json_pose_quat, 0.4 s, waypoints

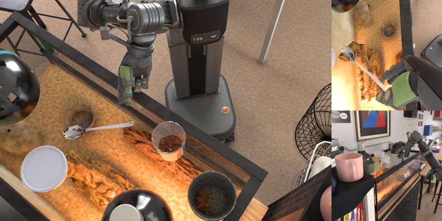R 440 -274 1370, 88 -24 -41, -46 -28 -84, 27, tips 16 28 113, 25 71 114, 7 72 114, -13 47 62, -26 44 57. Camera 828 -160 2149, -40 -2 -92, 15 98 -9
{"arm": {"position": [0.440, -0.274, 1.370], "rotation": [0.239, -0.632, 0.552, -0.489], "gripper": 0.027, "thumb": [0.016, 0.028, 0.113], "index": [0.025, 0.071, 0.114], "middle": [0.007, 0.072, 0.114], "ring": [-0.013, 0.047, 0.062], "little": [-0.026, 0.044, 0.057]}}

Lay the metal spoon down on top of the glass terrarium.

{"arm": {"position": [0.437, -0.245, 1.415], "rotation": [0.271, -0.596, 0.525, -0.544], "gripper": 0.044, "thumb": [0.016, 0.017, 0.113], "index": [0.026, 0.083, 0.114], "middle": [0.007, 0.083, 0.114], "ring": [-0.013, 0.046, 0.063], "little": [-0.026, 0.044, 0.058]}}
